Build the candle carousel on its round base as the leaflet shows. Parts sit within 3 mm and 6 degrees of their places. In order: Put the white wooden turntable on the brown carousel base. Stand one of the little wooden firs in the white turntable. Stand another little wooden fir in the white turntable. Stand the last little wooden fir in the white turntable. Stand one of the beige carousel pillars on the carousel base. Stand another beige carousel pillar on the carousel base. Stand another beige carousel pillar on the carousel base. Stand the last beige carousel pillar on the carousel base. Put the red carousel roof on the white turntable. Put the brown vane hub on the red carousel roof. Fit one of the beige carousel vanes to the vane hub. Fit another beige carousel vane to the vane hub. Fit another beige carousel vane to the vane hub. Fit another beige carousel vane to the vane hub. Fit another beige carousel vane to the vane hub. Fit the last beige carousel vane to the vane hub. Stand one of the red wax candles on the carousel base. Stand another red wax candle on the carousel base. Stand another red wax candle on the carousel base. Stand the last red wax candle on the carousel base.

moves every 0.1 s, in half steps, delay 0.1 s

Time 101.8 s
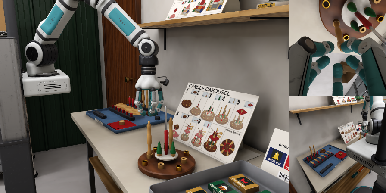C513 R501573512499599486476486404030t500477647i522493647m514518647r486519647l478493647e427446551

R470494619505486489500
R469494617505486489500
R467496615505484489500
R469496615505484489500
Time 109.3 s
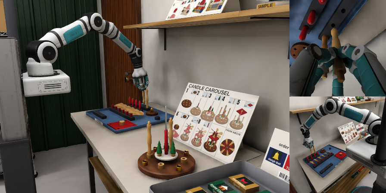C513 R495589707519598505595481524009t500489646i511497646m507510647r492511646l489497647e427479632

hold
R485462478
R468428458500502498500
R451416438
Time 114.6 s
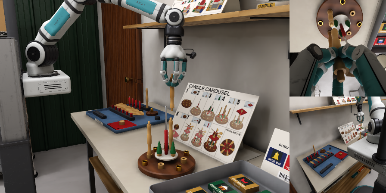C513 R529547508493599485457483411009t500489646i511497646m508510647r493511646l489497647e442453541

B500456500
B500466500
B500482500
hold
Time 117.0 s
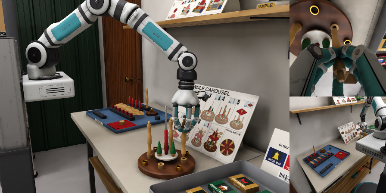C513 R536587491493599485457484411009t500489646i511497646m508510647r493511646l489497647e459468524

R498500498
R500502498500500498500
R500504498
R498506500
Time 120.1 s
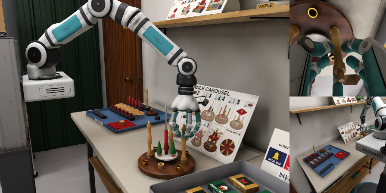C513 R536592491494599485457484411031t500477647i522493647m514519647r486519647l478493647e460470524

hold
R496478501
R496442501
R497418506500498500500
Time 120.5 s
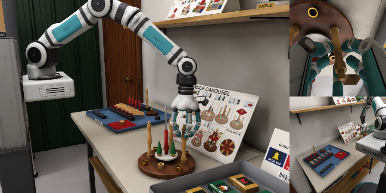C513 R536589491494599485457484411030t500477647i522493647m514519647r487518647l478493647e459467524

R497414521502496500500
R493436551502490500500
R490470590502480500500
R489494616504474499500
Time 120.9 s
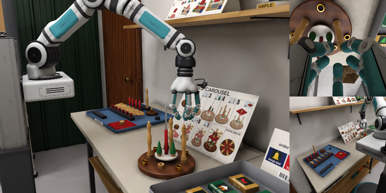C513 R535574499495599486462485409030t500477647i522493647m514519647r487518647l478493647e453458530

R489502625504474499500
R488502623504474499500
R486502621506472499500
R488502621506472499500
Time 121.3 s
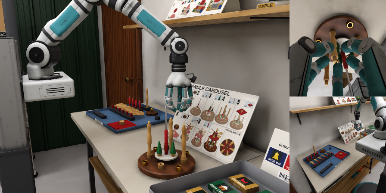C513 R533574526499599488482488402030t500477647i522493647m514519647r487518647l478493647e450453541

R488504621504474499500
R488502621504472497500
R486502619504472497500
R484502619506470497500
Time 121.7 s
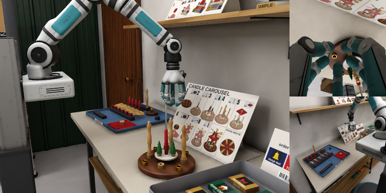C513 R531575553502599490503490401030t500477647i522493647m514519647r487518647l478493647e448452552

R482504619505468495500
R480502618505466493500
R478502618505464491500
R475502616505460489500
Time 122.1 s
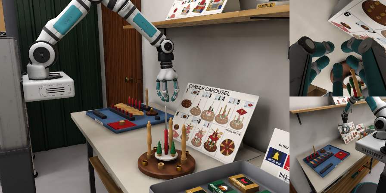C513 R527576579508600494527492404030t500477647i522493647m514519647r487518647l478493647e445451562

R473502617502458488500
R469502615502458486500
R467502615502456484500
R467504613502454484500
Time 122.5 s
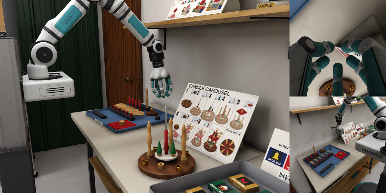C513 R522577606519598499555489417030t500477647i522493647m514519647r487518647l478493647e439450572

R465504614500454482500
R465502614497454480500
R465502614497454480500
R467502613494456483500
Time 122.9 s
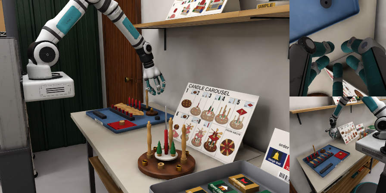C513 R515578632532595506578478442030t500477647i522493647m514519647r487518647l478493647e434451582

R469500615490454487500
R471496615489452491500
R473494615485452496500
R473492615482450502500
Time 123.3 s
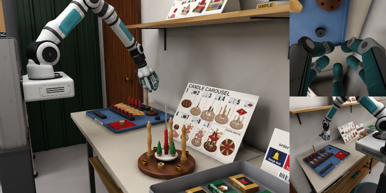C513 R508578658537592511591467475030t500477647i522493647m514519647r487518647l478493647e432457594

R475490616481446509500
R478488610481448511500
R481488599483452512500
R484492589487456512500
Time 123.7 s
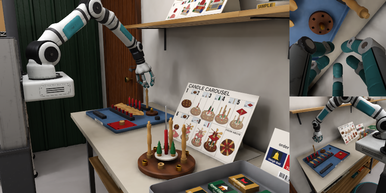C513 R503577683527596509595472516030t500477647i522493647m514519647r487518647l478493647e433471606

R487514568491466511500
R490538548495476507500
R495534523498486502500
hold
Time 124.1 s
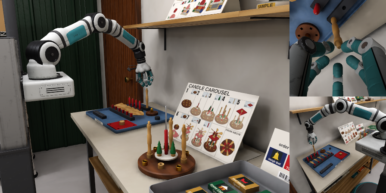C513 R500582698518598507590481539030t500477647i522493647m514519647r487518647l478493647e435485614

R500496498
hold
R500498498500500500500
hold
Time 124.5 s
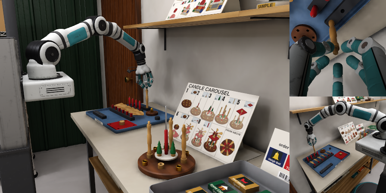C513 R500582698518598508589481540030t500477647i522493647m514519647r487518647l478493647e435485614

R499500496
R501514492
R505534489500500502500
R505544491
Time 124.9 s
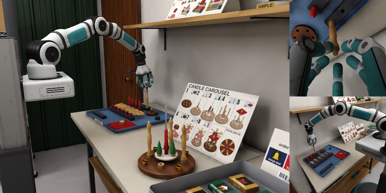C513 R501585697518598508589481540030t500477647i522493647m514519647r487518647l478493647e436487614

R501544496
R498536498
R497528496
R499514496
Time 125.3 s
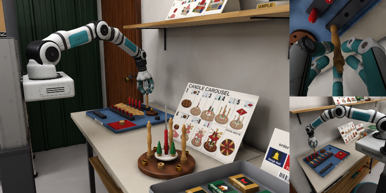C513 R501594697517598507590482540030t500477647i522493647m514519647r487518647l478493647e437492615

hold
hold
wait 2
R497498496
R499498494
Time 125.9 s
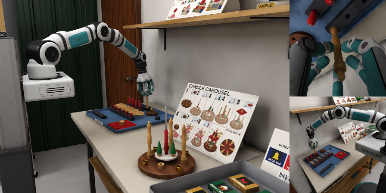C513 R501596697517598508590482540030t500477647i522493647m514519647r487518647l478493647e437493615

hold
R499496496
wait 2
Rt500501500i498501500m498498500r501499500l501500500
Rt500505500i495502500m496496500r503496500l505502500
Rm496495500
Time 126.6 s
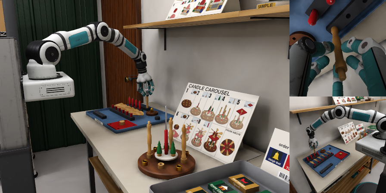C513 R502596697517598508590482540028t500478647i521493647m513518647r487518647l478493647e437492615

Rt500505500i495502500m496495500r503495500l505502500
Rt500505500i495502500m496495500r503495500l505502500
Rt500505500i495502500m496495500r503495500l505501500
Rt500505500i494502500m496495499r504495500l506502500
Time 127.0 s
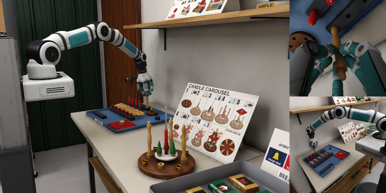C513 R502596697517598508590482540015t500484647i515495647m509512647r491513647l484495647e437492615

Rt500505500i494502500m496494499r504495500l506502500
Rt500500499i498500499m499498498r501499499l506502499
Rt500506496i491503494m494491494r506492494l508503495
Rt500512492i483505488m489484487r511485488l516505488
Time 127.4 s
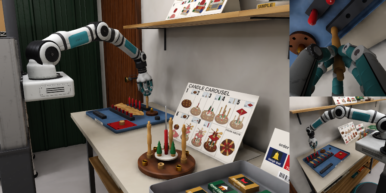C513 R501596697517598508590482540011t500486647i513496648m508511648r492511648l488496648e437492615

Rt500517490i476508483m485479483r514480483l522507483
Rr514481484
R499484496l521507485
R499470496
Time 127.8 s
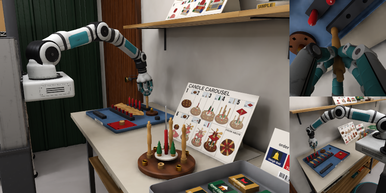C513 R501596697517598507590482540008t500487646i512497647m506510647r493509646l489496646e437492615

R497464496
R497466496
R498478498
hold
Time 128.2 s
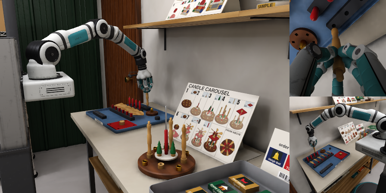C513 R501589696517598508590482540008t500487646i512497647m506510647r493509646l489496646e437488614

hold
hold
R495470466500502500500
R491444433
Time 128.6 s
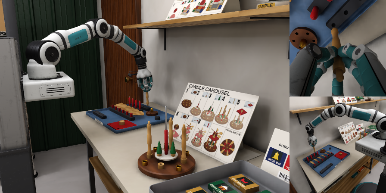C513 R501589696517598507590482540008t500487646i512497647m506510647r493509646l489496646e436485613

R487442403500502500500
R484460383500504502500
R483466377
R483468377498504502500
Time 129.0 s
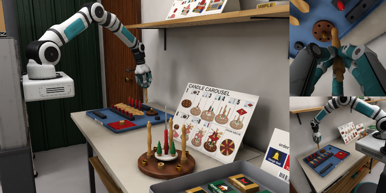C513 R499578674517598508591481538008t500487646i512497647m506510647r493509646l489496646e432462599

R482468379498504502500
R484468379498504502500
R483466377498504502500
R483466377498504502500
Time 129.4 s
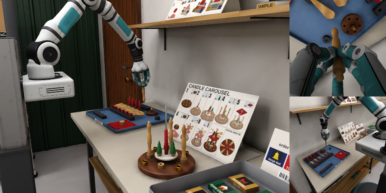C513 R495571648516598507592483536008t500487646i512497647m506510647r493509646l489496646e427447583

R483468377498504502500i477506484m487480484r514482485
R483468377498504502500
R483468377496504503500
R484468379496504503500
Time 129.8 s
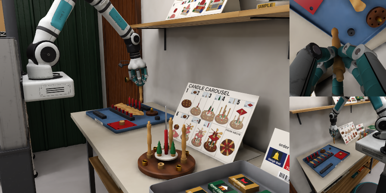C513 R491564621515599507593484533008t500487646i512496647m506510647r493509646l489496646e418437567

R484468379498504502500
R485468377498504502500
R485470377498506500500
R487472377498508500500
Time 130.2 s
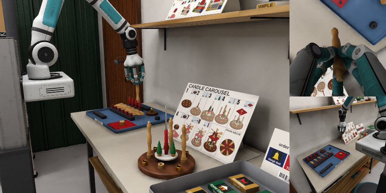C513 R488558595514599506594485530008t500487646i512496647m506510647r493509646l489496646e407431554

R489478374498508500500
R491482374498510500500
R493488374500514498500
R497494373500518498500
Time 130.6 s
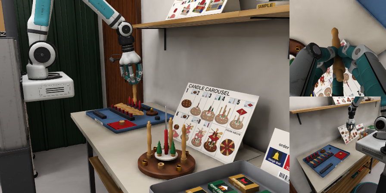C513 R485554568515599505596484524008t500487646i512496647m506510647r493509646l489496646e397429547

R499500373500520498500
R501504373500522498500
R503508372499524496500i477507484m488479485r513482485
R505510372499524496500
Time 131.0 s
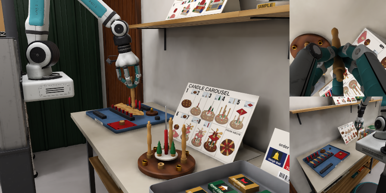C513 R485554541517598504598482508008t500487646i512496647m506510647r493509646l489496646e395429544

R505512372499524496500
R505514372499526494500
R505514372501526494500
R509516374501524496500
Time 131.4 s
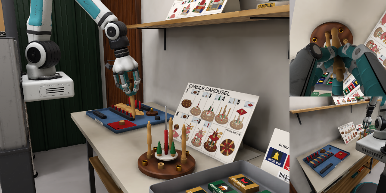C513 R485557513522598501597479490008t500487646i512496647m506509647r493509646l489496646e401429540

R524524380500522498500
R542538391498520500500
R567554414497514504500
R586564438497508508500
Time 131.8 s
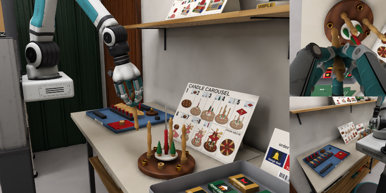C513 R491564489522598499594478475008t500487646i512496647m506509647r493509646l489496646e417435527

R593572459495504511500
R589574472495502509500
R561572486497500504500
R529566494496500503500
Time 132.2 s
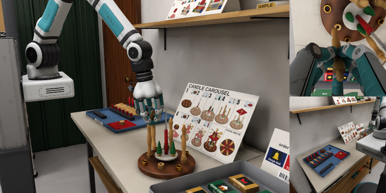C513 R510579480515599496595485473008t500487646i512496647m506509647r493509646l489496646e437448518

R508540499
hold
hold
hold
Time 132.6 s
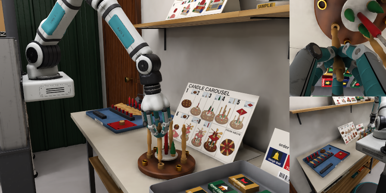C513 R512587480514599495595485473008t500487646i512496647m506509647r493509646l489496646e441451517

hold
R500498500
R500500500
R502504502502500500500
R502506502
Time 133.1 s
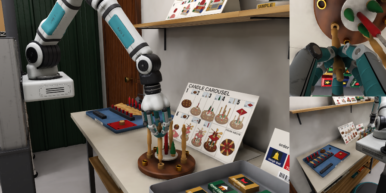C513 R512587480514599495595485473008t500487646i512496647m506509647r493509646l489496646e441452516

R500508500
R498510500
R498512502
R498514502
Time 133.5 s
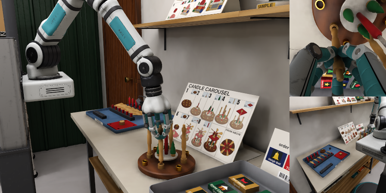C513 R513589480514599496595485473008t500487646i512496647m506509647r493509646l489496646e443453516

R498514500
R496512501
Rt501516491m488479484r513483486l522506485
hold
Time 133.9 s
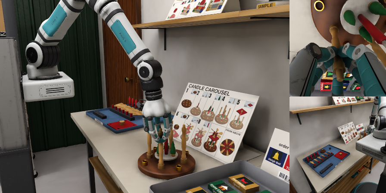C513 R513592480514599496595485473008t500487646i512496647m506509647r493509646l489496646e444455515

hold
Rt501512493i482505488m490484488r510487490l517505489
Rt500504498i494502497m497494497r504495497l506502497
Rt500499500i501500500m501500500r500501500l499500500
hold
R498500500t500499499m500500499r500500499
Ri500500499m500500499r500500499l500500499
Rt500497499i502499499m501502499r498502499l497499499
